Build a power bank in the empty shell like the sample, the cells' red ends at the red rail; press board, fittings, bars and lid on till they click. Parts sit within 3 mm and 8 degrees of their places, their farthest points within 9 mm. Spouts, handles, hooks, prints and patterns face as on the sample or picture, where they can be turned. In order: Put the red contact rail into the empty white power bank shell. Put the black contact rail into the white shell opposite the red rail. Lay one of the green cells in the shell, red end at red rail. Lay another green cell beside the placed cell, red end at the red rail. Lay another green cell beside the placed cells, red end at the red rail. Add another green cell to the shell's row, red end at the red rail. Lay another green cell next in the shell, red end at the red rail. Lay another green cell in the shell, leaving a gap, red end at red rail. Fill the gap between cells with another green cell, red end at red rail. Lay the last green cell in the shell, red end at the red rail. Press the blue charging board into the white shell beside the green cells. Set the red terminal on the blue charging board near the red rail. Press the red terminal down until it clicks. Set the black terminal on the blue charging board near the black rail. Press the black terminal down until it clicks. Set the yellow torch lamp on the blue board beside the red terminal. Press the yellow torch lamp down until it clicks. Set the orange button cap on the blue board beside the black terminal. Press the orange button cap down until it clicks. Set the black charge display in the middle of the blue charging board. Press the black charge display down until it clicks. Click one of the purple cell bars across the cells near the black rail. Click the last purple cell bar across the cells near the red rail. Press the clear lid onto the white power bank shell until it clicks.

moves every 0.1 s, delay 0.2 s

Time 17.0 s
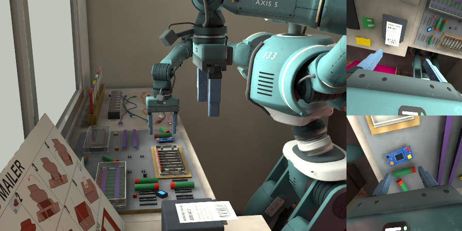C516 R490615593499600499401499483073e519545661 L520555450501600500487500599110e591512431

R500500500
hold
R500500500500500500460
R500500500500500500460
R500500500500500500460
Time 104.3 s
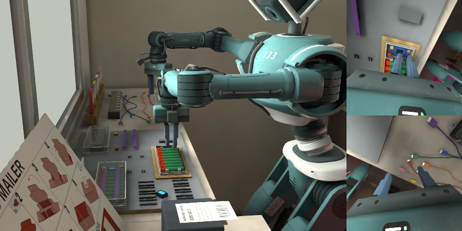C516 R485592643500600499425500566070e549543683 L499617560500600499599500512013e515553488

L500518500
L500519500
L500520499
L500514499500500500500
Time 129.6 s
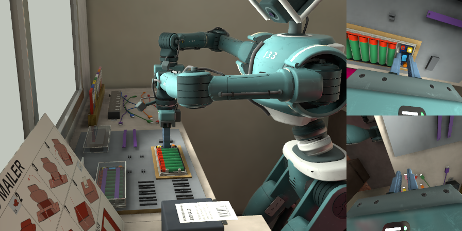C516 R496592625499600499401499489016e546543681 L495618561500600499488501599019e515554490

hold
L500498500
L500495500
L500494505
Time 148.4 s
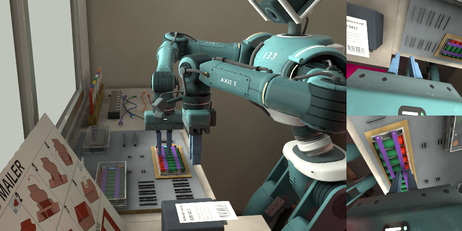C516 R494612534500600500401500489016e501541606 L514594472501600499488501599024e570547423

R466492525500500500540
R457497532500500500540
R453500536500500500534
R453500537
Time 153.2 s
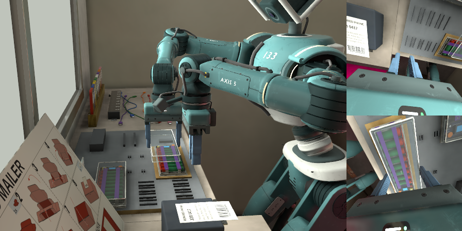C516 R493607538499600500401499489077e502538611 L514594472501600499488501599024e570547423

R503502498
R500500500
hold
hold
hold
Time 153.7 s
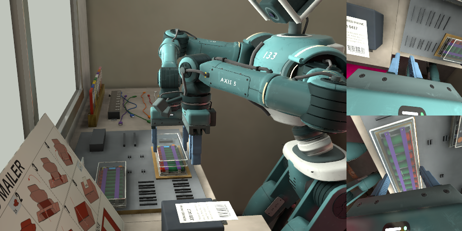C516 R498609535499600499401499489077e501539608 L514594472501600499488501599024e570547423

R500505500
R500511499
R500514499
R500513500
R500510500
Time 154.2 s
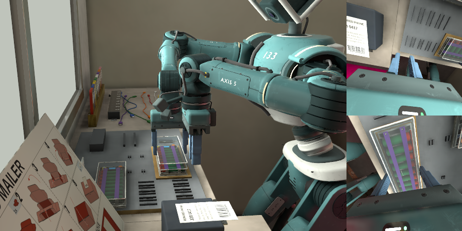C516 R498612535500600499401500489077e501540608 L514594472501600499488501599024e570547423

R500507500
R500508500
R500513500
R500517500
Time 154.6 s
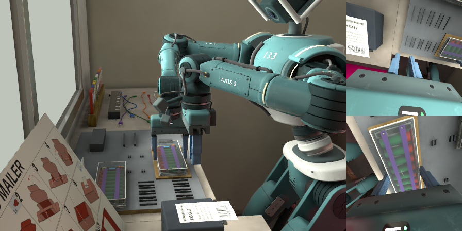C516 R498615535499600499401499489077e501542607 L514594472501600499488501599024e570547423

R500520500
hold
R500519500
R500511500
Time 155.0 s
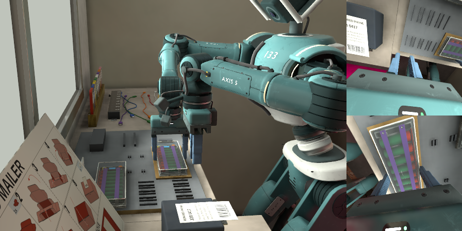C516 R498616535499600499401499489078e501543607 L515593472501600499488501599024e570547423

R500503500
R500501500
hold
hold
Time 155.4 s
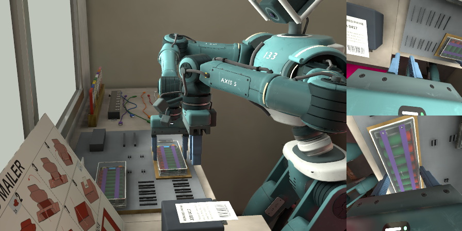C516 R498616535499600499401499489077e501543607 L514594472501600499488501599024e570547423

hold
R500501500500500499521
hold
hold
hold
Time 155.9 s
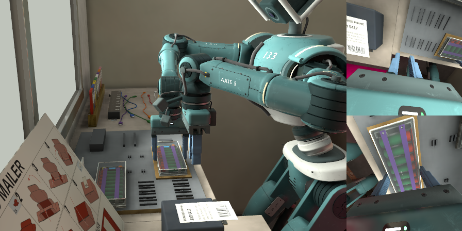C516 R498616535499600499401499489077e501543607 L514594472501600499488501599024e570547423

hold
hold
R500498500
R500491500
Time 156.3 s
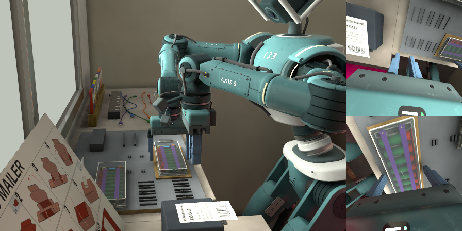C516 R498616535500600499401500489098e501543607 L514594472501600499488501599024e570547423

R500481501
R500469510
R501463522500500501500e505475524
R502466535
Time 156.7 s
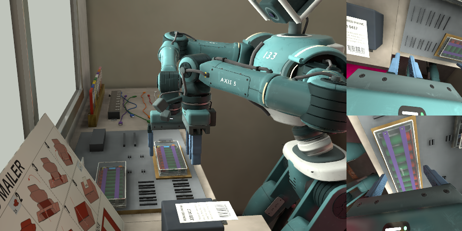C516 R498612535500600499401500489098e501541608 L514594472501600499488501599024e570547423

R503473544
R503477549
R503478549501500499500
R503479546
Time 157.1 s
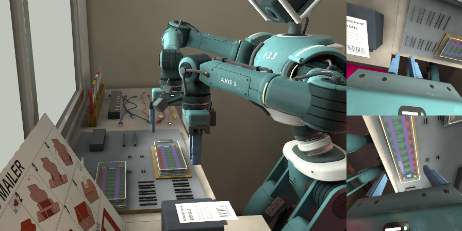C516 R499597551499600499401498489098e504532623 L514594472501600499488501599024e570547423

R502482541
R502487530
R501492518
R500496508
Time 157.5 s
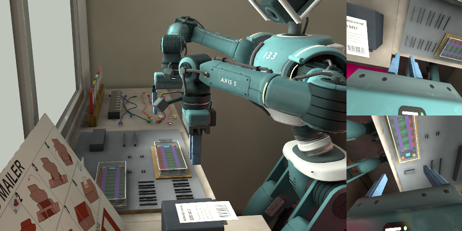C516 R500589569499600499401499489098e510529642 L514594472501600499488501599024e570547423

hold
R500500500
hold
hold
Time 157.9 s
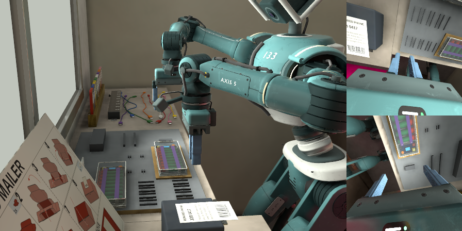C516 R500587572499600499401499489098e513529646 L514594472501600499488501599024e570547423

hold
hold
hold
hold
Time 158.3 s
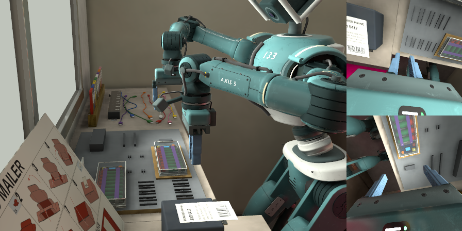C516 R500587572499600499401499489098e513529646 L514594472501600499488501599024e570547423

hold
hold
hold
hold
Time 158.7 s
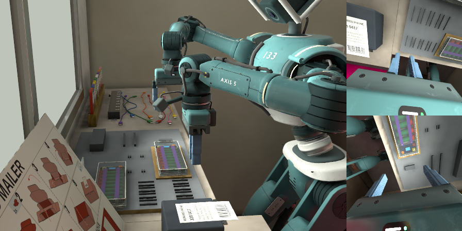C516 R500587572499600499401499489098e513529646 L514594472501600499488501599024e570547423

done
